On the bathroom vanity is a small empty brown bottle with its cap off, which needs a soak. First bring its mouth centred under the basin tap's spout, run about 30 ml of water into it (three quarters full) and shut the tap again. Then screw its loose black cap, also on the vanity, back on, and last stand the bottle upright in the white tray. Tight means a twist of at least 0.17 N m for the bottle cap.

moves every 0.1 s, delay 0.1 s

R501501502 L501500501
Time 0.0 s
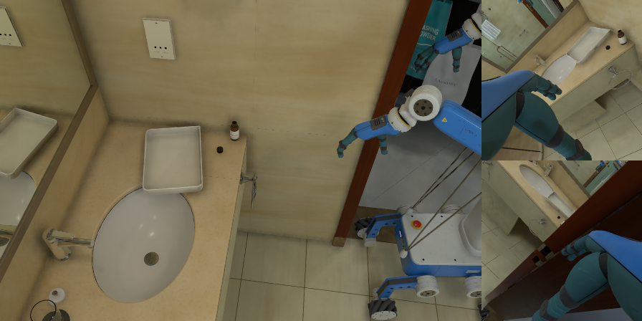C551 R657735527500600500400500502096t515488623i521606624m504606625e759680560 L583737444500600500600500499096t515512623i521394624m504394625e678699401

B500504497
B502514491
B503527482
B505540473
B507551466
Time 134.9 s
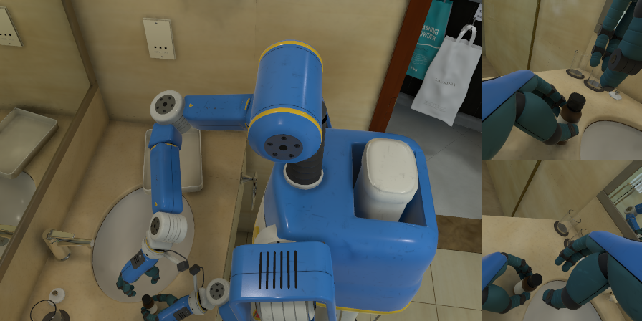C551 R435786369501600500409501458044t515517624i524576625m506576625e455718462 L437809365427552544553502585023t516475624i521436625m504437626e530776297

hold
hold
hold
hold
hold
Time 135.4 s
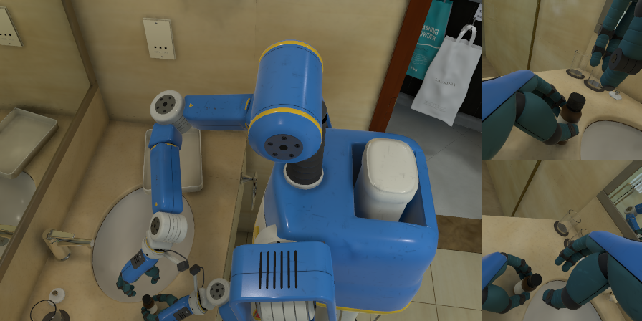C551 R435786369501600500409501458044t515517624i524576625m506576625e455718462 L437810365427552544553502585023t516475624i521436625m504437626e530776296

hold
L500500500t501478494i499515496m501508497
Lt500493499i500504499m500502499
L501500500500500499500t500501500i500499500m500499500
L501500500500500500500t500503500i500496500m500496500
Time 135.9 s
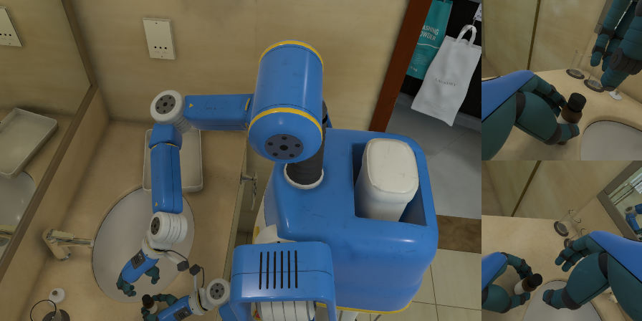C551 R435786369501600500409500458044t515517624i524576625m506576625e455718462 L437810365427552544553502585025t516476625i521436626m504437626e530776296

L501500500503500503500t500504499i500495500m500493500
L501500501505500507500t499512499i500485499m500485499
L501500501507500511500t499510500i500488500m500487500
L501501501508500512500t499505500i500492500
L501501500509500512500t499499500m500498500
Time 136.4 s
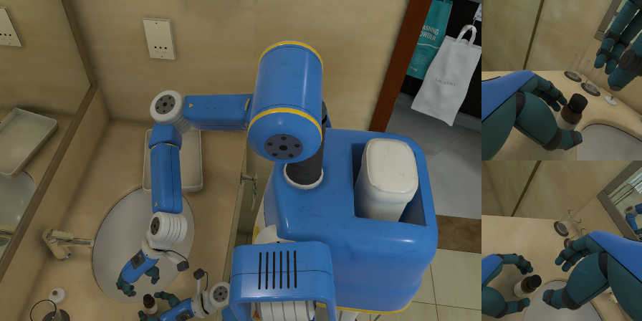C551 R435786369501600500409501458044t515517624i524576625m506576625e455718462 L437810365422540548553501585051t516487624i521421625m504422625e531775296

L501501501508500511500
L501500501506500509500
L501500501505500506500
L501499500503500504500
hold
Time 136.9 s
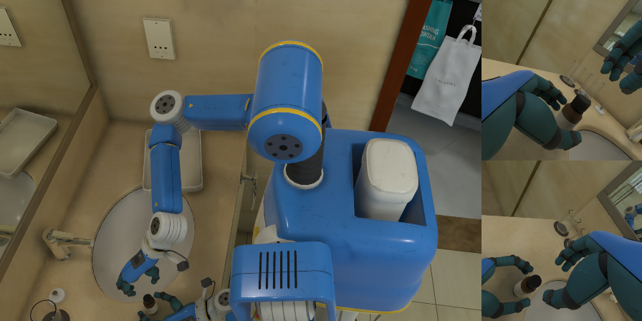C551 R435786369501600500409501458044t515517624i524576625m506576625e455718462 L437810365417522552553500585049t515485624i521421626m504421625e531776297

hold
L501499501
hold
hold
hold
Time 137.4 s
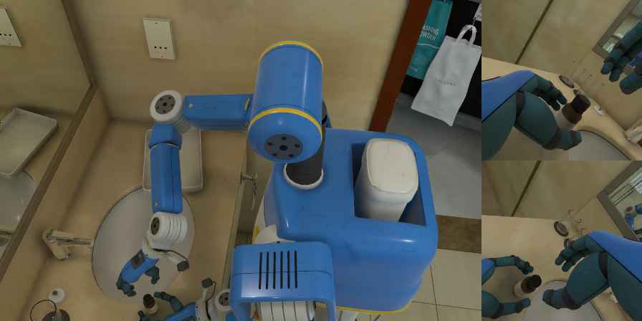C551 R435786369501600500409501458044t515517624i524576625m506576625e455718462 L437810365417521552553500585049t515485624i521421626m504421625e530776297

hold
R502506498500496501500t500504500i500497500m500497500 L502499501t500496500i500504500m500504500
R503513496500491501500i500499500m500498500 L503499501t500488500i500512500m500512500
R504517495500487501500t501514498i499494499m500494498 Lt500488500i500513500m500512500
R503518496500487501500t500504499i500499500m500498499 Lt500489500i500513500m500512500
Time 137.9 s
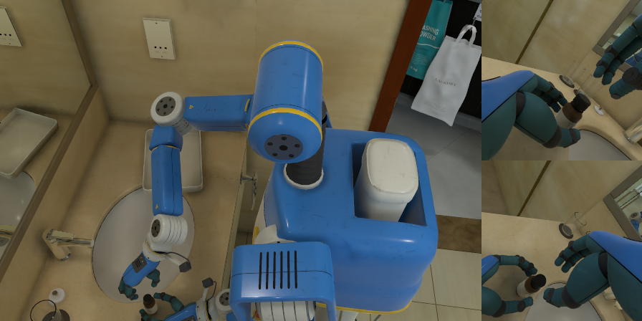C551 R436789368500600500413500450039t515520624i524574625m506574625e455720462 L438810365417521552553500585036t515479624i521428626m504428625e531776297

R503521497500492500500t501511498i499494500m500494499 Lt500490500i500506500m500505500
R502521499t499494501i500501501m500502501 Lt501496499i500503499m500501499
R501513499500499500500 Lt501485496i500509497m500504498
Lt502475491i499516494m501508496
Lt503473490i499518493m501509496
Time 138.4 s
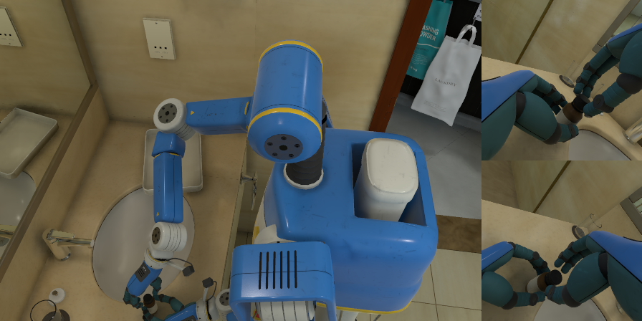C551 R436799367500600500419500441035t515523624i523572625m506572625e457725462 L438810365417521552553500585026t515475625i521434626m504433625e531776297

Lt503472490i499520493m501511496
hold
hold
R501499501 Lm500511497
hold
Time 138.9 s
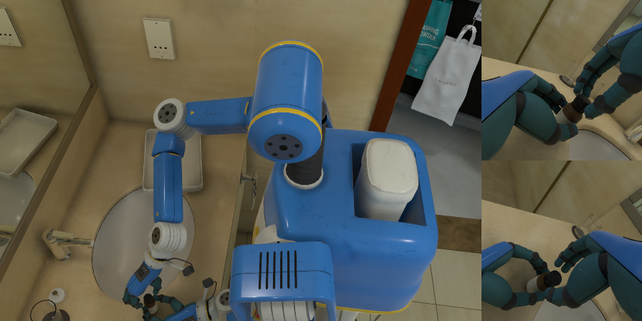C551 R436799367500600500419500441037t515521624i523573625m506573625e457725461 L438810365417521552553500585024t515474624i522435625m505434625e531776297

hold
hold
hold
hold
hold
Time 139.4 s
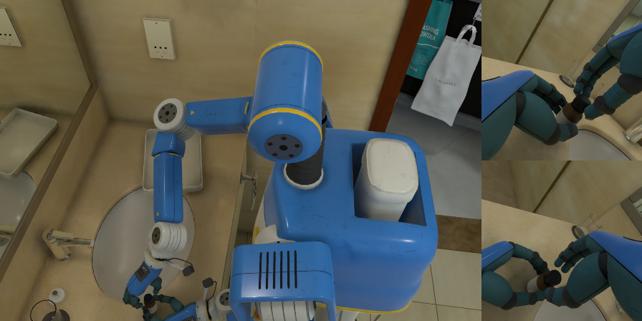C551 R436799367500600500419500441037t515521624i523573625m506573625e457725462 L438810365417521552553500585024t515474624i522436625m505434625e531776297

hold
hold
L501497501
L501495501
hold
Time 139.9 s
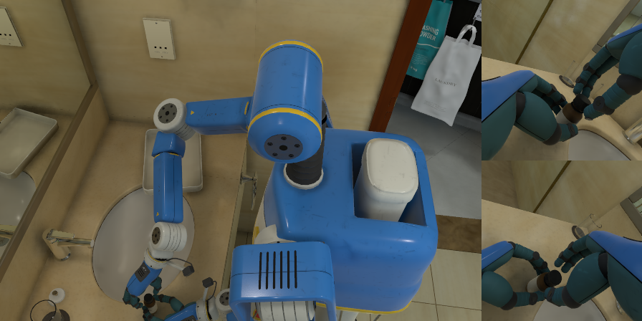C551 R436799367500600500419500441037t515521624i523573625m506573625e457725462 L438810366417521552553500585024t515474624i522436625m505434625e531776297

L501497500
hold
hold
hold
hold
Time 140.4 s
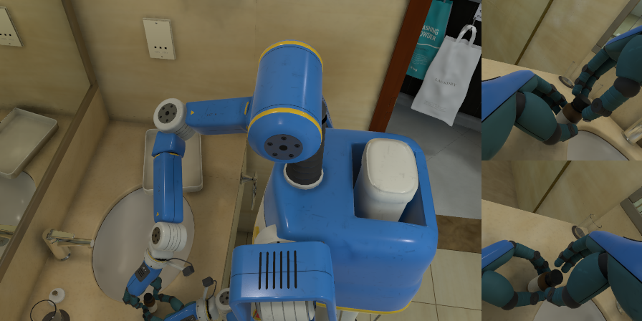C551 R436799367500600500419500441037t515521624i523573625m506573625e457725462 L438809365417521552553500585024t515474624i522436625m505434625e531776297

hold
hold
hold
R502498501t500505500i500495500m500496500e499498499
R503498502t500512500i500488500m500489500e499497500
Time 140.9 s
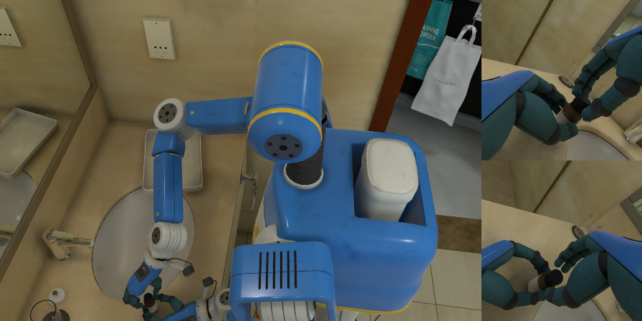C551 R436799367500600500419500441037t515521624i523573625m506573625e457725462 L438809365417521552553500585024t515474624i522436625m505434625e531776297

Ri500488500m500489500
Ri500495500
Rt501505498i500497498m500499499 Lt503470490i499520494m500511496
Rt502516494i499492496m500496497
Rt503525490i498486495m500491495
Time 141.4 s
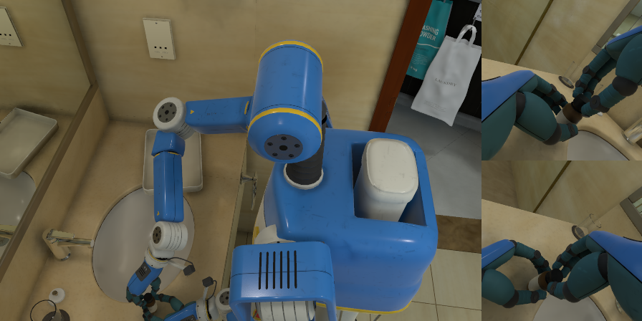C551 R437799367500600500419500441018t515531624i524564625m506562625e457724462 L438809365417521552553500585024t515474624i522436626m504435625e531776297

Ri498486495
Rt503524491i497484495m500490496 Lt503469489i498521492m500512496
Rt503517495i498487497m500493498
Ri498489497
Rt503518494i498488497
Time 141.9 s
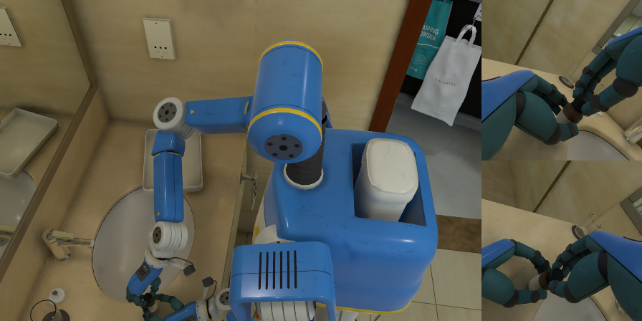C551 R437799367500600500419500441015t515533623i524563625m506561624e457724462 L438809365417521552553500585024t516475625i523436626m504435626e531776297

Rt502519493i498487496m500492497
hold
hold
hold
hold
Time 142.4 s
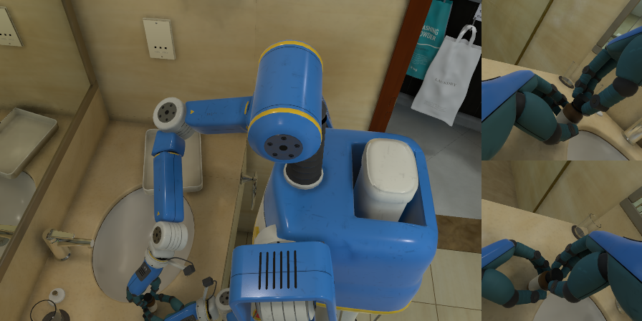C551 R437799367500600500419500441015t515533624i525563626m507561624e457724462 L438809365417521552553500585024t516475625i523436626m504435626e531776297

hold
hold
hold
hold
R502499500500513500500
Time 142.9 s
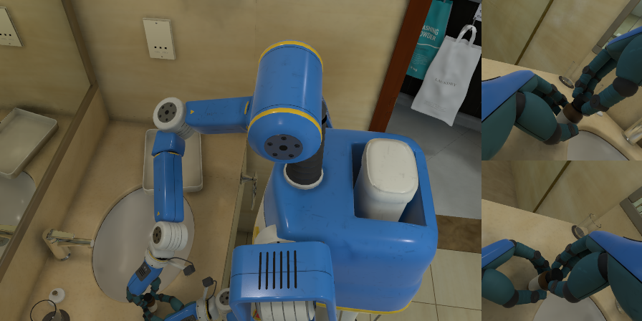C551 R437799367500600500419500441015t515533624i525563626m507561624e457724462 L438809365417521552553500585024t516475625i523436626m504435626e531776297

R502499500500526500500
R502499499500532500500t503521493i497487496m499491497e503521480
R502499500500531500500t505524491i497486495m499490495
R501498500500520500500t507526490i496485495m499488495
Rt508527489i496485494m499487494
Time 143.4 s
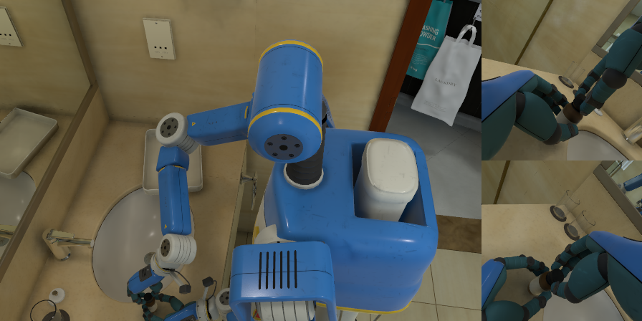C551 R437799367500600500402500482013t509534623i525562625m506561624e458732455 L438809365417521552553500585024t515475625i523436626m504435626e531776297

hold
Rt510526490m499488495
hold
hold
hold
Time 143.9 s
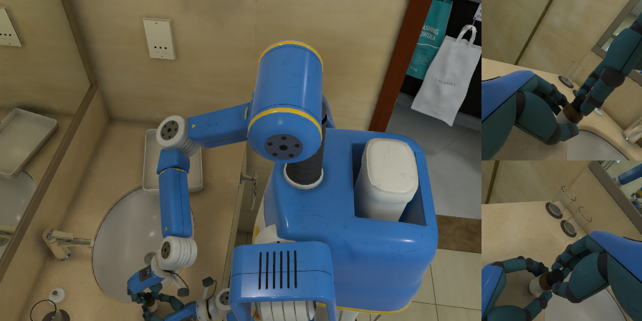C551 R437799367500600500401500484012t508534623i524561625m506561624e458733454 L438809366417521552553500585024t515475625i523436626m504435626e531775297

Rt511525490i497486495m500489495 L501499500
hold
Rt511524491m500490495
hold
hold
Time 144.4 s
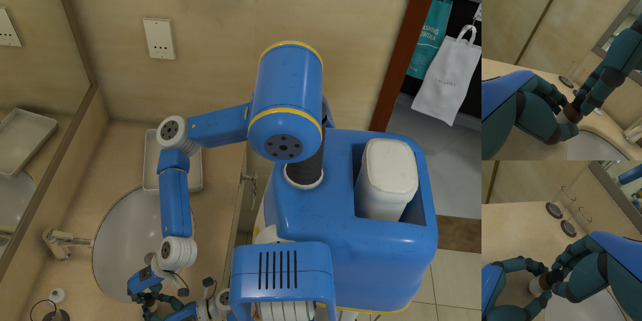C551 R437799367500600500401500484013t509534623i524561625m506561624e458733454 L438809365417521552553500585024t515475625i523436626m504435626e531775297

Rt511523492m499490496
Ri497487496
hold
hold
Rt511520492m500491496
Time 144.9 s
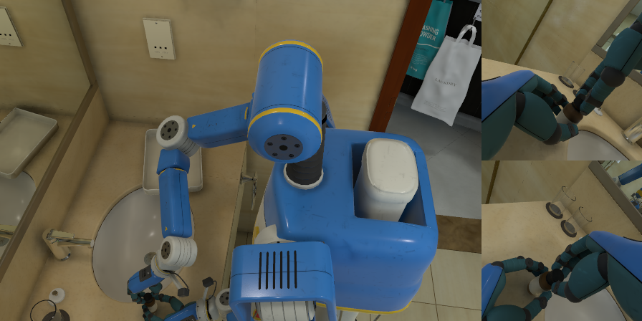C551 R437799367500600500401500484013t509534623i524562626m506561625e458733454 L438809365417521552553500585024t516475625i523436626m504435626e531775297

Rt511520493
Rt511519493i497487495
Rt510520493
hold
Rt510522492i497486495
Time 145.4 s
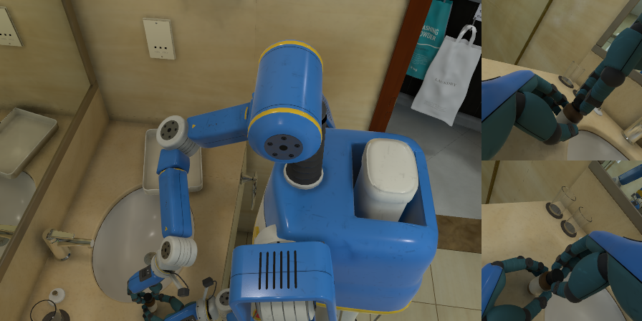C551 R437799367500600500401500484013t510533623i524562626m506561625e458733454 L438809365417521552553500585024t515475625i523436626m504435626e531775296

hold
hold
hold
hold
hold
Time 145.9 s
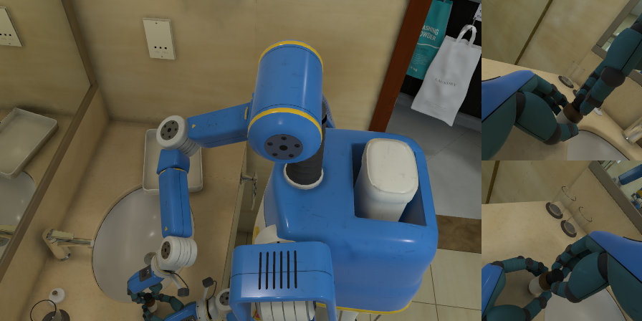C551 R437799367500600500401500484013t510534623i524562626m506561625e458733454 L438809365417521552553500585024t515475625i523436626m504435626e531775296

hold
hold
R501499500500505500500
R501499500500510500500
R502498500500511500500t511523491m500490495
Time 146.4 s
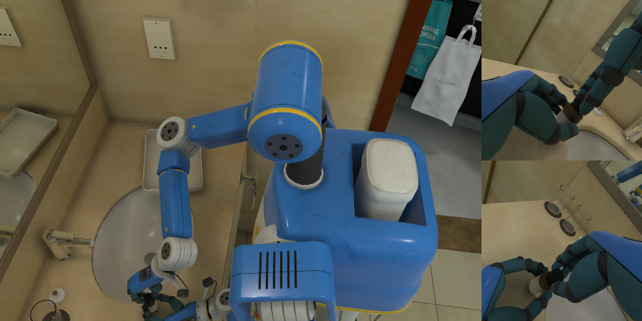C551 R437799367500600500401500488013t509534623i524562625m506561625e459734453 L438809365417521552553500585024t515475625i523436626m504435626e531775296

R502498500500510500500t508523491i497485495m500489495
R501498501501507500500
hold
R501498501500501500500
hold
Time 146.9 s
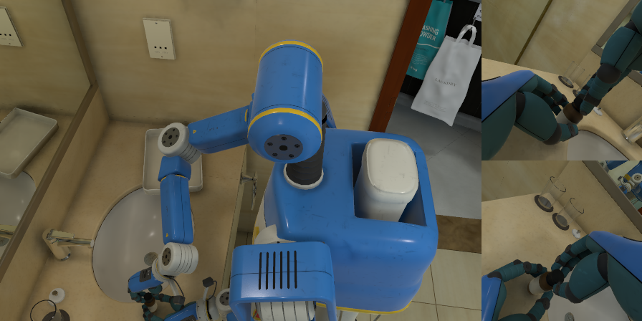C551 R437799367500600500400500500012t507534623i524561625m507561624e459736450 L438809365417521552553500585024t515475625i523436626m504435626e531775296

Rt510522493i497487496m499489496
hold
hold
Rt510520494m499490496
Rt510518494i498488496
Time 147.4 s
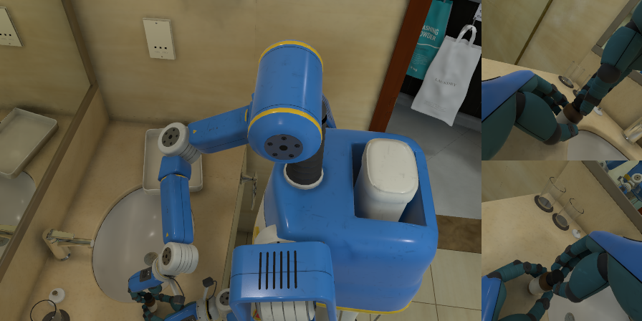C551 R437799367500600500400500500012t506534623i524560626m506561625e459737450 L438809365417521552553500585024t515475625i523436626m504435626e531775297

Rt510516496i498490497m500491497
Rt510515496m500492497
Rt509511498i497492498m500494498
hold
hold
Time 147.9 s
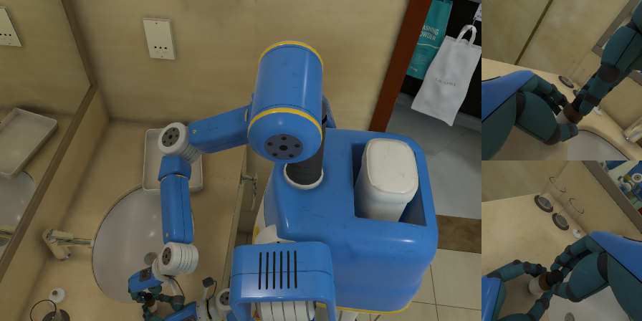C551 R437799367500600500400500500013t507532624i525560626m506561625e459736450 L438809365417521552553500585024t515475624i523436626m504435626e531775297

Rt508511498i498493498
Rt508510498i498494498m500495499
Rt508509498m500496499
Rt508508499
Rt508507499i499495499
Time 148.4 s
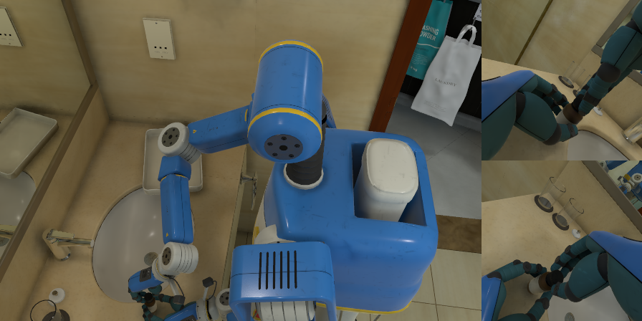C551 R437798367500600500400500500014t508531624i525560626m507561626e459736450 L438809365417521552553500585024t515475624i523436626m504435626e531775297

Rt507507499m500496499
Ri499496499m500497499
Rt506506499
Ri498497499
Rt506505499
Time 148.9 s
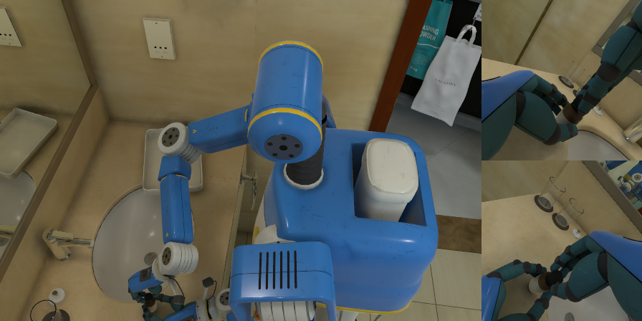C551 R437798367500600500400500500015t508531625i525560626m507561626e459736450 L438809365417521552553500585024t514475624i523436626m504435626e531775297

Rm499498499
hold
Rt506507499m500497499
Rt505510498i499495498m500495498
Rt504512498i499494498
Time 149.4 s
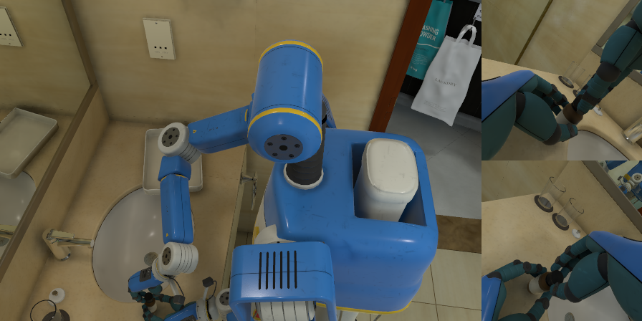C551 R437798367500600500400500500016t509530625i524560626m506561626e459736450 L438809365417521552553500585024t514475624i523436626m504435626e531775297

hold
Rt504511497m500494498
Rm500495498
Rt504509498i498495499
Rt504508498
